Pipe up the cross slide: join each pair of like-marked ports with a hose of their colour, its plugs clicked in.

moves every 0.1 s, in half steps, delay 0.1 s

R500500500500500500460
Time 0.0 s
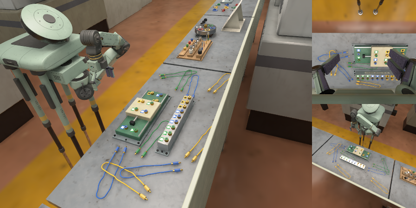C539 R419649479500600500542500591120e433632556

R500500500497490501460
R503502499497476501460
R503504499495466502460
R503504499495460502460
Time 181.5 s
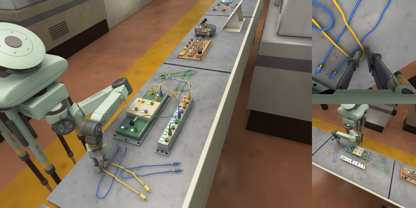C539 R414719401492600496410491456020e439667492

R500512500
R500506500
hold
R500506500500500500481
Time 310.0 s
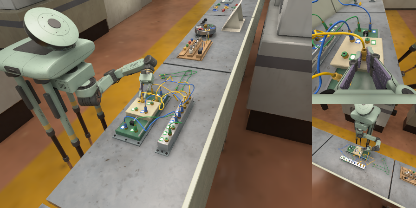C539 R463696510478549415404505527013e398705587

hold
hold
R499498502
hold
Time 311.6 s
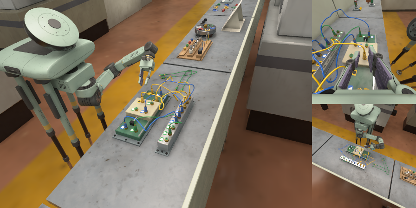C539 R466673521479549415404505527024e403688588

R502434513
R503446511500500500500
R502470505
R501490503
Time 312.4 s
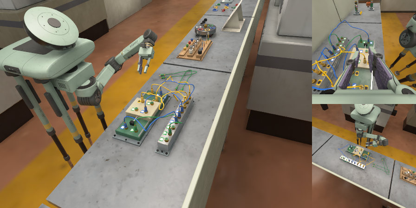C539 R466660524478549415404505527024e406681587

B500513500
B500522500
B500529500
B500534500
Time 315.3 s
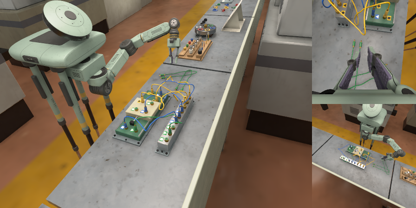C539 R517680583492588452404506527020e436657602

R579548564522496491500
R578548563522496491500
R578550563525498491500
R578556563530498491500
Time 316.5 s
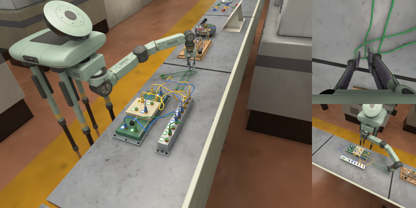C539 R550710609508600498404508526020e459664587

hold
hold
hold
R497524501
R497546501498498499500
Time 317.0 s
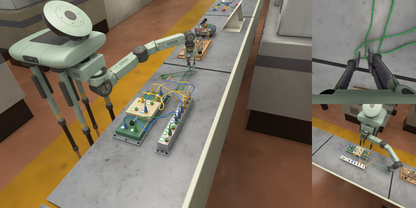C539 R550710609508600498404509526020e458665588

R497548501
R500536500
R500522500
R500514500
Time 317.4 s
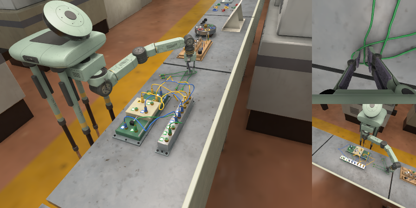C539 R549719609509600497403509525020e457668590

R500508500
hold
hold
R500506500502500501480
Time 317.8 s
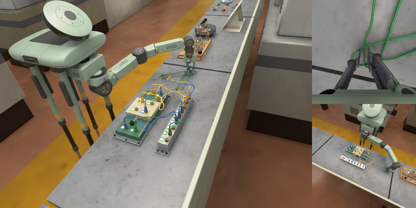C539 R549719609509600497404510525020e457669591

hold
hold
R499506502
hold
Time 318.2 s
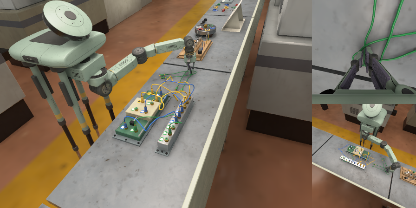C539 R550720609509600498404510525005e456668591

hold
hold
hold
hold
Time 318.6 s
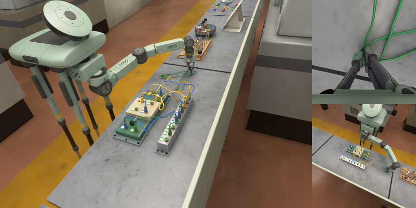C539 R550720609509600498404510525004e456669591

hold
R500488500
R499468497
R502446492
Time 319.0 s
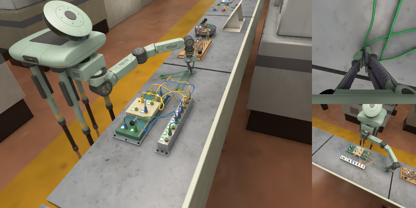C539 R550718609509600498403509525004e457668590

R502430488501500498500
R502412479506500488500
R500398470511500479500
R499392468513500471500
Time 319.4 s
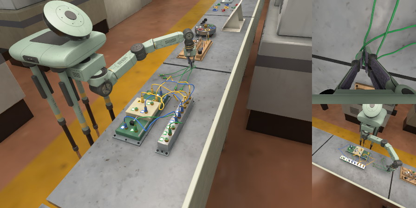C539 R550699605517599503405516525004e452658591

R501396464512500468500
R501402462512502468500e446464522
R503396459512502468500e457480518
R502396461512500468500e468492515
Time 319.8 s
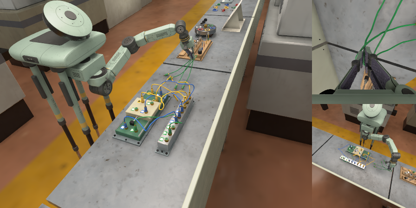C539 R550677596540591512411535528004e440649596

R504398462510500467500e477500513
R504396462511500465500e477494510
R504398462511502465500e483494507
R505396460510502464500e489498503
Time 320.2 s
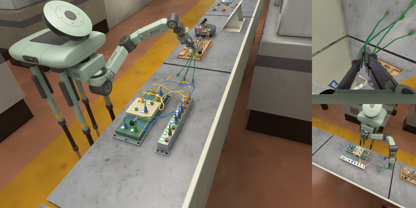C539 R551657589559579518420552532004e437648598

R511402458507500465500e495492497
R519406451503500468500e514496491
R527412444499500472500e532500483
R534434443493500483500e543492470
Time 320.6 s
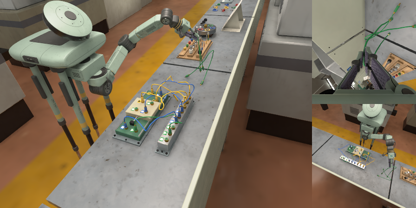C539 R554634578577560520437569534004e439647596

R535454450491500491500
R520476470
R507492490
hold
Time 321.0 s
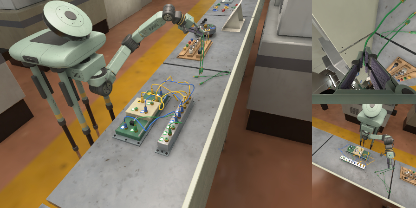C539 R559627571579558518439573531004e444644591

hold
hold
hold
hold
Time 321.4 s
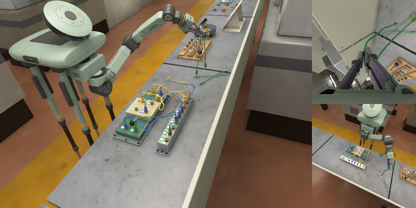C539 R559628571579558518439573531004e444644591

hold
hold
hold
hold
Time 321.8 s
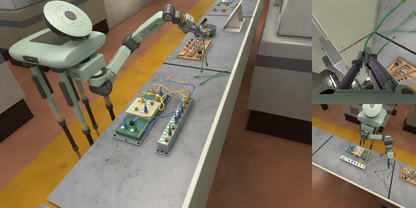C539 R559628571579558518439573531004e444644591

hold
hold
hold
hold
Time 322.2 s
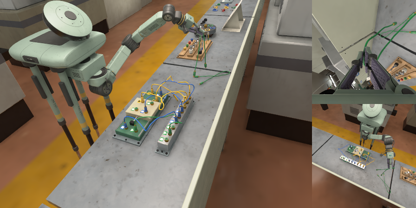C539 R559628571579558518439573531004e444644591

hold
hold
hold
hold
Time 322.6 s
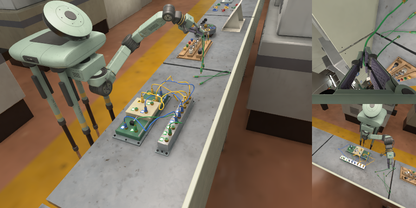C539 R559628571579558518439573531004e444644591

hold
hold
hold
hold
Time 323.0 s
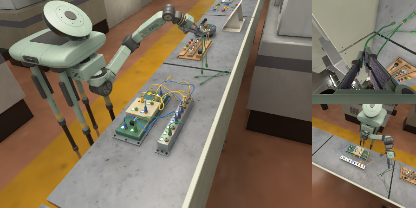C539 R559628571579558518439573531004e444644591

hold
hold
hold
hold
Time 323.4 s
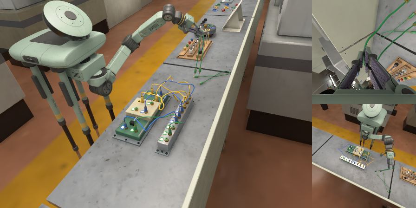C539 R559628571579558518439573531004e444644591

hold
hold
hold
hold
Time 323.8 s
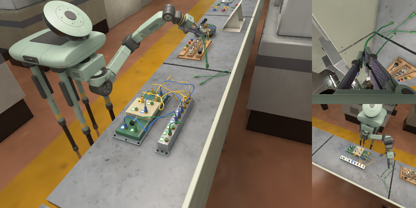C539 R559628571579558518439573531004e444644591

hold
hold
hold
hold
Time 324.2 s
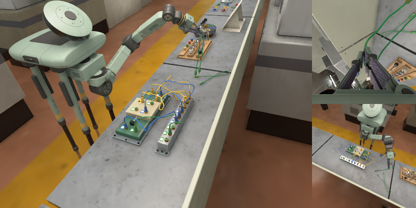C539 R559628571579558518439573531004e444644591

hold
hold
hold
hold
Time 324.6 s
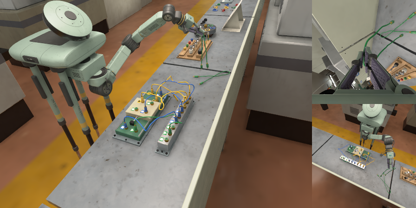C539 R559628571579558518439573531004e444644591

hold
hold
hold
hold
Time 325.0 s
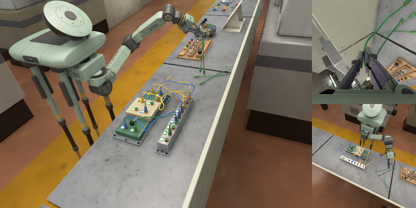C539 R559628571579558518439573531004e444644591

hold
hold
hold
hold
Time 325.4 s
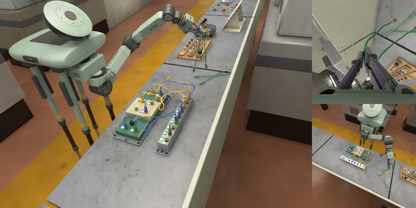C539 R559628571579558518439573531004e444644591

hold
hold
hold
hold
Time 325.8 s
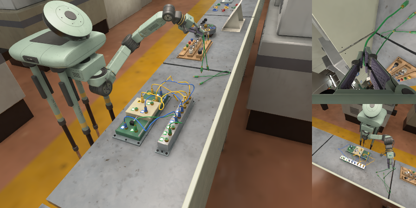C539 R559628571579558518439573531004e444644591

hold
hold
hold
hold
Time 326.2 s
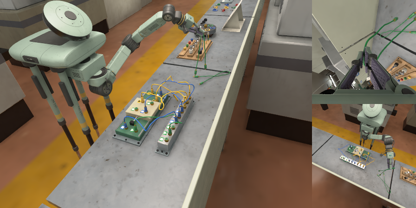C539 R559628571579558518439573531004e444644591

hold
hold
hold
hold
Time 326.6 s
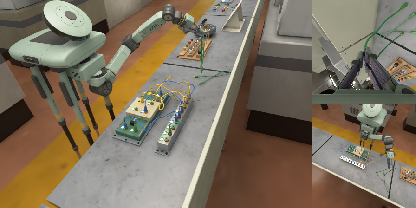C539 R559628571579558518439573531004e444644591

hold
hold
hold
hold
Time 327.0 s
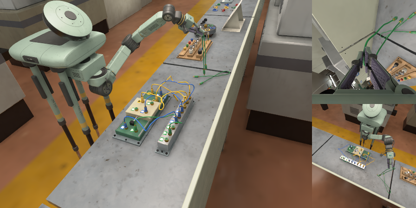C539 R559628571579558518439573531004e444644591

hold
hold
hold
hold
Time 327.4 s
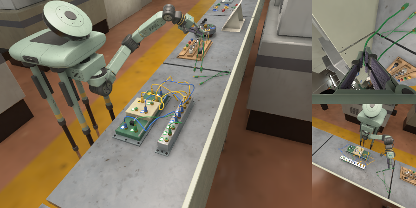C539 R559628571579558518439573531004e444644591

R516492477495502497500e530512486
R532484451490502497500e551512468
R545486426488502498500e556500453
R548490412487502495500
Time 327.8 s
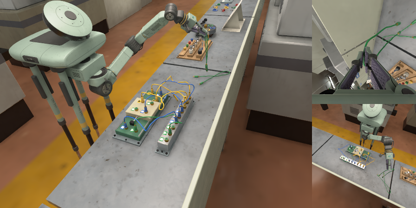C539 R563626564580558514440575528004e449646588

R545494400485502494500
R536502392482504495500
R523504386481504497500
R510506386483504498500
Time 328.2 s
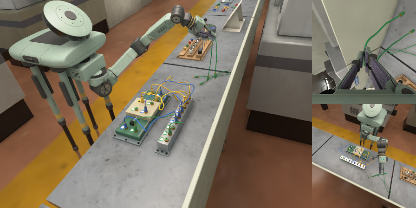C539 R572625539582557504443580518004e461645574

R495506389485506499500
R484506388482506500500
R475506388481506501500e522506471
R469508391484506501500e521508473
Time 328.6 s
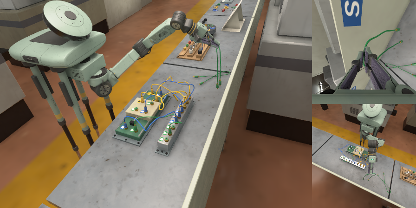C539 R570627518582557496444582511004e464645569

R466510392484504501500
R461510394483504502500
R455512396483506502500
R452516396482506504500
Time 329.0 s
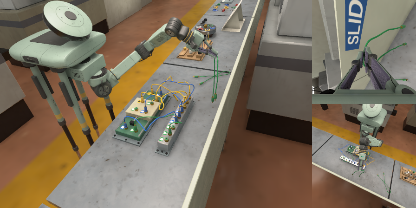C539 R561629492581557485443582502004e469646562

R451524400484506505500
R451534404485504508500
R454552420489502517500e522518471
R458572438495502527500
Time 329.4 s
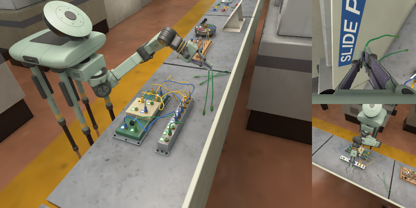C539 R551636472577560477438578495004e473648556

R474592475504500531500
R490602515512500533500
R504604545516500535500
R512596560516498531500
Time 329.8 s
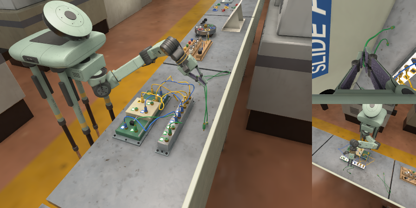C539 R548657473560578482421561500004e476653555

R517592567515498528500
R519588573515498528500
R519584573512498529500
R518586575512498529500
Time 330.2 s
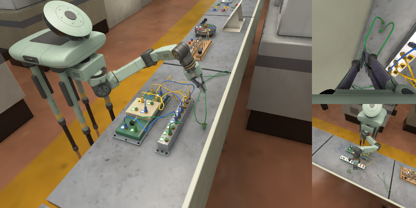C539 R551674486545589490411545504004e476658558

R519582573510500528500
R521584576510500528500
R520584574509500527500
R519586571506500528500
